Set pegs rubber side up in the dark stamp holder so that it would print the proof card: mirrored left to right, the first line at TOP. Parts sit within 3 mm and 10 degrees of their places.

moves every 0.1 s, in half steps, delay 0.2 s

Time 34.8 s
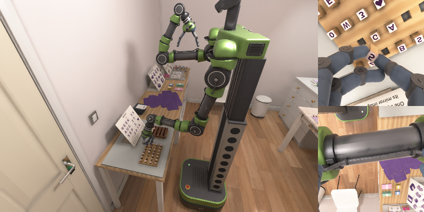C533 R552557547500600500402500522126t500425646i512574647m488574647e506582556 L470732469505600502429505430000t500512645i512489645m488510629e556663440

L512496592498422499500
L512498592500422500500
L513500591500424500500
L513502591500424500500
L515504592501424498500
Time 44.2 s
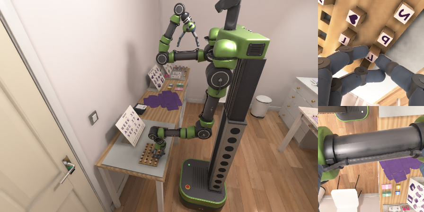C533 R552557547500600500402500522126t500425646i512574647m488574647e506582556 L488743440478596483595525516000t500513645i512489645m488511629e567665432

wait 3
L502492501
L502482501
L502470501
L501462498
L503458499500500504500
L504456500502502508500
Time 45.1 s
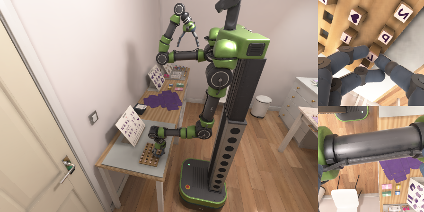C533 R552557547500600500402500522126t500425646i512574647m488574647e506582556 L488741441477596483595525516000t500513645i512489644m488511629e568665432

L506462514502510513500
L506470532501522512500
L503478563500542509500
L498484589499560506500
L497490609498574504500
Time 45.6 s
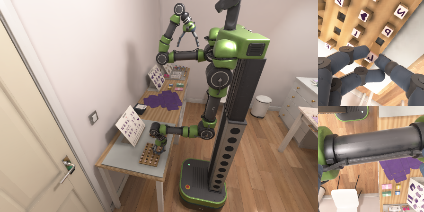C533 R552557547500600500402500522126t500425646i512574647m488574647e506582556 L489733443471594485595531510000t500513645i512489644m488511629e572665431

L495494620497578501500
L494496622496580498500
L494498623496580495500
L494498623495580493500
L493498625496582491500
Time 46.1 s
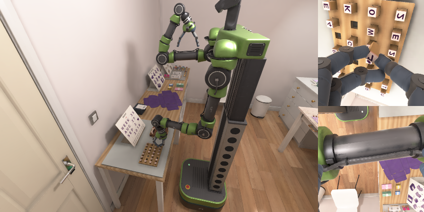C533 R552557547500600500402500522126t500425646i512574647m488574647e506582556 L487732465466594499588532464000t500513645i512489644m488511629e567665434

L494498626495582493500
L494502626497582494500
L495506624497580496500
L495508620501578498500
L499506601500566500500
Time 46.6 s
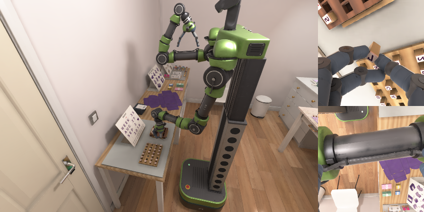C533 R552557547500600500402500522126t500425646i512574647m488574647e506582556 L485732493475596514552526418000t500513645i512489644m488511629e556663445

L500506577502550501500
L501502546502530501500
hold
hold
hold
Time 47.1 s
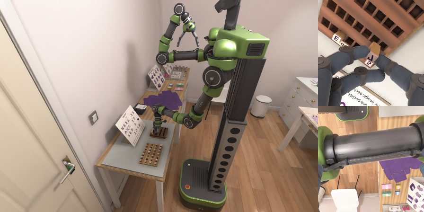C533 R552557547500600500402500522126t500425646i512574647m488574647e506582556 L484734507481596522523526406000t500513645i512489644m488511629e552660452

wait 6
L502500496
hold
hold
L502502501487498500500
L501504503477498501500
L500506504477498501500
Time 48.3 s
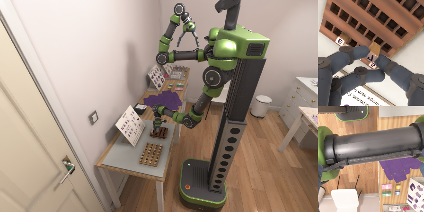C533 R552557547500600500402500522126t500425646i512574647m488574647e506582556 L484734508481596522522526406000t500513645i512489644m488511629e552660453

L501510503
L502514501
L503518499
L502516496
L502514496
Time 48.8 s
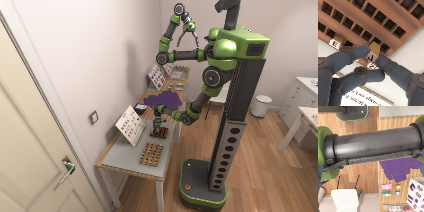C533 R552557547500600500402500522126t500425646i512574647m488574647e506582556 L484737508481598511523515404000t500513645i512489644m488511629e549658458

L501514498
L501514498
L500514500
L501514498
hold
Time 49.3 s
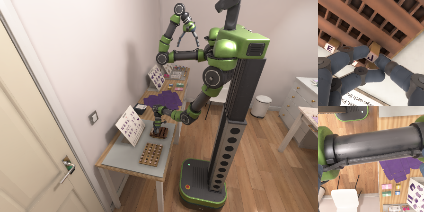C533 R552557547500600500402500522126t500425646i512574647m488574647e506582556 L484740508481598511523515404000t500513645i512489644m488511629e548657458

hold
hold
L504500497
hold
hold
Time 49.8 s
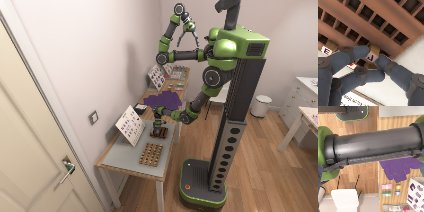C533 R552557547500600500402500522126t500425646i512574647m488574647e506582556 L484741508481597511523516404000t500513645i512489644m488511629e547657459

Lt500502500i500497499
Lt500504500
Lt500505500i500497499
Lt500501500i500496500
Lt500499500i500498502
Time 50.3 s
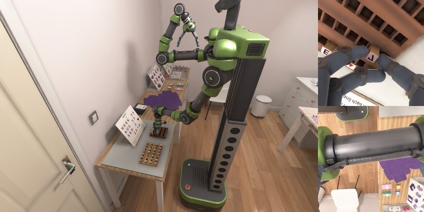C533 R552557547500600500402500522126t500425646i512574647m488574647e506582556 L484741508481597511523516404000t500517645i512487643m488512628e548657459

Li500501501
hold
Li500502501
hold
Li500500501
Li500499501
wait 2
L501490498
L501482498
L501472498
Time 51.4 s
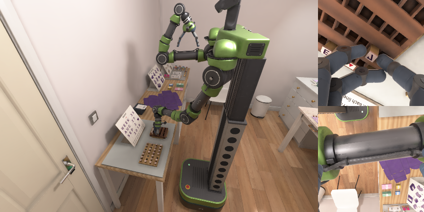C533 R552557547500600500402500522126t500425646i512574647m488574647e506582556 L484741508481598511523516404001t500516645i512485646m488512628e548657459

L502468496
L502470488498510499500
L502476474499520497500
L502482449497540496500
L504488428497556494500
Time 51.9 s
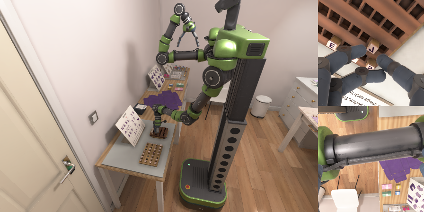C533 R552557547500600500402500522126t500425646i512574647m488574647e506582556 L484736507482598511520515403001t500516645i512485646m488512628e549659456

L504490412495568493500
L507494406495574493500
L508496404492576494500
L507498406492576494500
L507500406491576495500
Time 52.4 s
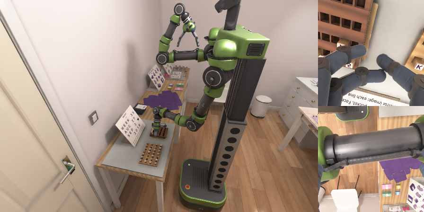C533 R552557547500600500402500522126t500425646i512574647m488574647e506582556 L485734491493599515478513403001t500516645i512485646m488512628e558663444

L507500406491576495500
L509500405490576497500
L509500405489576499500
L511504406489576499500
L511508406488576501500
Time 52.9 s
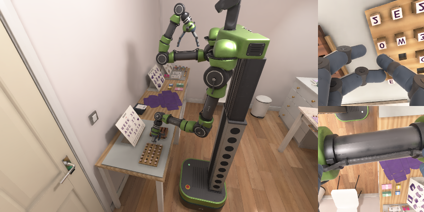C533 R552557547500600500402500522126t500425646i512574647m488574647e506582556 L487734473503599510433510426001t500516645i512485646m488512628e569665434

L511516406490576502500
L510520408489574503500
L510522422491562504500
L509518439494548503500
L506512463496530503500
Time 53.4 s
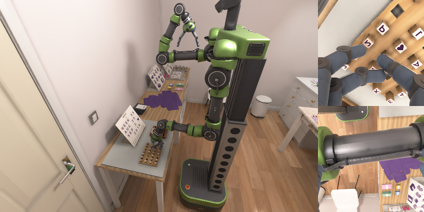C533 R552557547500600500402500522126t500425646i512574647m488574647e506582556 L489737455506600501406506468001t500516645i512485646m488512628e581665428

hold
hold
hold
hold
hold
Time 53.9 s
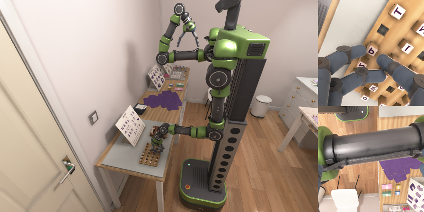C533 R552557547500600500402500522126t500425646i512574647m488574647e506582556 L489739450505600499402505480001t500516645i512485646m488512628e584665427

L503510499
L503520499
L503526499
L503524499
L502516501
hold
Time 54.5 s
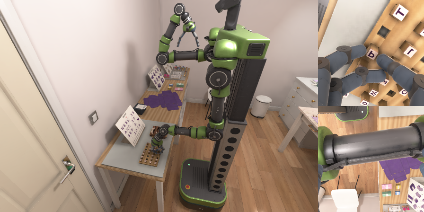C533 R552557547500600500402500522126t500425646i512574647m488574647e506582556 L490742450505600499402505480001t500516645i512485646m488512628e584665427

hold
hold
hold
Lt500492498i500507497
hold
Lt500493498i500507497
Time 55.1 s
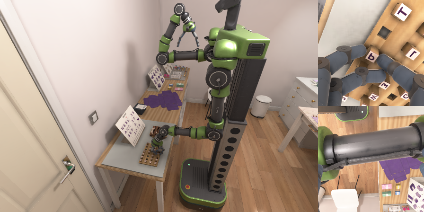C533 R552557547500600500402500522126t500425646i512574647m488574647e506582556 L490743450505600499402505480000t500515645i512487646m488511628e583665427

Lt500492497i500507497
hold
hold
hold
hold
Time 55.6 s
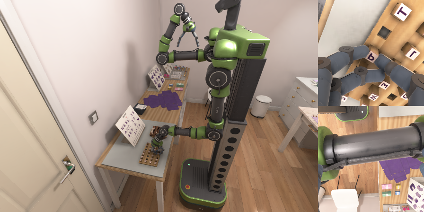C533 R552557547500600500402500522126t500425646i512574647m488574647e506582556 L490743450505600499402505480000t500513645i512489645m488510629e583665427

hold
L501492498
L501484498
L503472499
L503462499
L502456501
L501456503500498500500
L501462514500490500500
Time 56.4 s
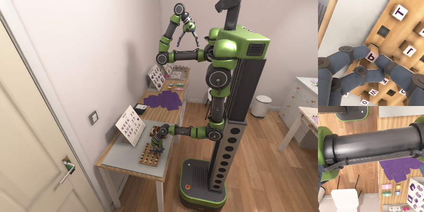C533 R552557547500600500402500522126t500425646i512574647m488574647e506582556 L490739450505600499402505480000t500513645i512489645m488510629e585665427

L505470530500478500500
L508476558500460500500
L508482583500444500500
L510488600500432500500
L508492608500426500500
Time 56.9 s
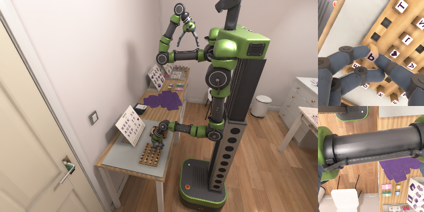C533 R552557547500600500402500522126t500425646i512574647m488574647e506582556 L490733456505600500406505467000t500513645i512489645m488510629e581665427

L510496609500424500500
L510496609500422500500
L512498610500422500500
L513498609498424499500
L513498609498424499500
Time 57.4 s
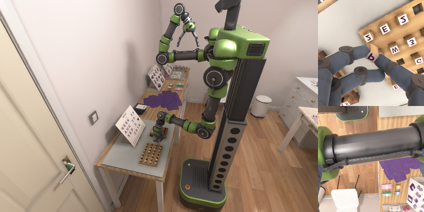C533 R552557547500600500402500522126t500425646i512574647m488574647e506582556 L492732477504600502433504426000t500513645i512489645m488510629e567665436

L513498609500424500500
L513500609502424501500
L515502608504424502500
L516504606508424502500
L517506600512426504500
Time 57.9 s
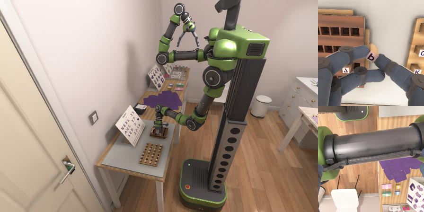C533 R552557547500600500402500522126t500425646i512574647m488574647e506582556 L493732499502600504479504402000t500513645i512489645m488510629e553660453

L515506583510436503500
L512504563506452501500
L507502538503470499500
hold
hold
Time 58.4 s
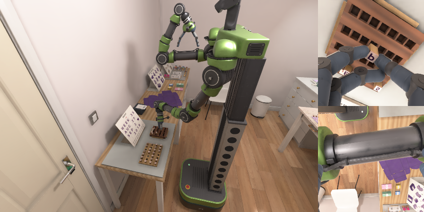C533 R552557547500600500402500522126t500425646i512574647m488574647e506582556 L496734516497600509522509403000t500513645i512489644m488510629e546655464

hold
hold
L499508502492500498500
L498516504483502493500
L497520505483502493500
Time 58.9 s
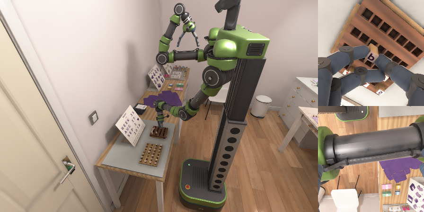C533 R552557547500600500402500522126t500425646i512574647m488574647e506582556 L496734518498600508526509404000t500513645i512489644m488510629e545654465

L499520502
L500518500
L502516496
L502514496
L502514496
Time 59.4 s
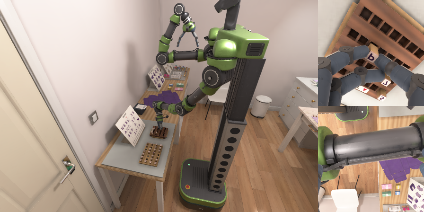C533 R552557547500600500402500522126t500425646i512574647m488574647e506582556 L495738519501600501525500403000t500513645i512489644m488510629e540649473

L502514496
L501514498
L501510498
hold
hold
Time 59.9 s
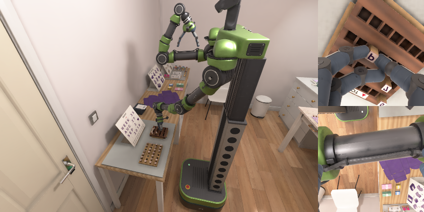C533 R552557547500600500402500522126t500425646i512574647m488574647e506582556 L495741519501600501525501403000t500513645i512489644m488510629e539647474

hold
hold
hold
Lt500503500i500497499
Lt500505500
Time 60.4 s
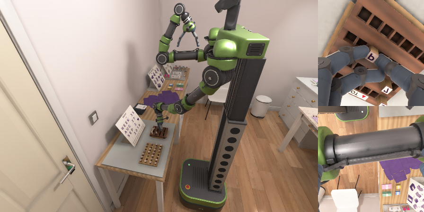C533 R552557547500600500402500522126t500425646i512574647m488574647e506582556 L495742518501600501525501403000t500513645i512489644m488510629e539647474

Li500497499
Lt500501500i500495501
Lt500499500i500498501
Li500501501
hold
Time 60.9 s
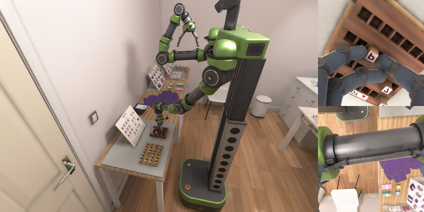C533 R552557547500600500402500522126t500425646i512574647m488574647e506582556 L495742518501600501525501403000t500516645i512486645m488512628e539647474

Li500502501
hold
Li500500501
Li500499501
Li500499501
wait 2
L503490499
L503482499
L503474499504500505500
L501468494509498509500
L499470477514490512500
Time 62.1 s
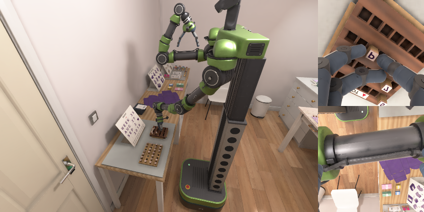C533 R552557547500600500402500522126t500425646i512574647m488574647e506582556 L495740519500600501525501403001t500516645i512485646m488512628e540648473

L495474454518478514500
L487482418520458517500
L480486388524440519500
L475492367522428518500
L474494357518422517500
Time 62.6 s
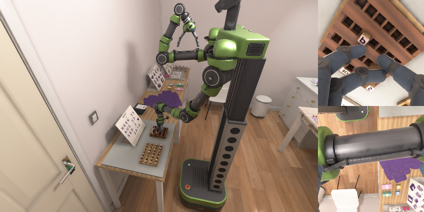C533 R552557547500600500402500522126t500425646i512574647m488574647e506582556 L493735507487598512546517413001t500516645i512485646m488512628e550659457

L472496356511420513500
L471498358507420508500
L472498361503420506500
L471500362502420505500
L471504362498418504500
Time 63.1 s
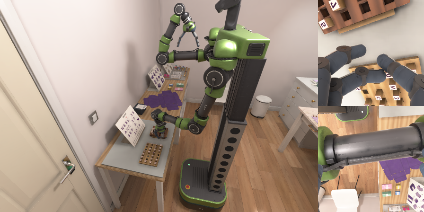C533 R552557547500600500402500522126t500425646i512574647m488574647e506582556 L487734481474596510579527445001t500516645i512485646m488512628e560664439

L470508364493418501500
L470514364490418497500
L470518369488422496500
L475518389491434495500
L481516415492450498500
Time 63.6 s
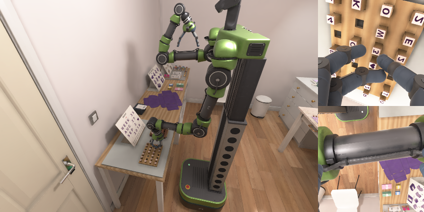C533 R552557547500600500402500522126t500425646i512574647m488574647e506582556 L481736454474596492596526494001t500516645i512485646m488512628e561664435

L489508449496470500500
L495504475497484501500
hold
hold
hold
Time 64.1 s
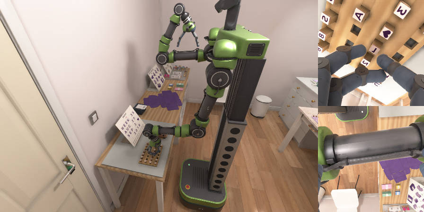C533 R552557547500600500402500522126t500425646i512574647m488574647e506582556 L479739443478596483596525516001t500516645i512485646m488512628e558664434

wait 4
L502498501
hold
hold
L502510501
L503522499
L503528499
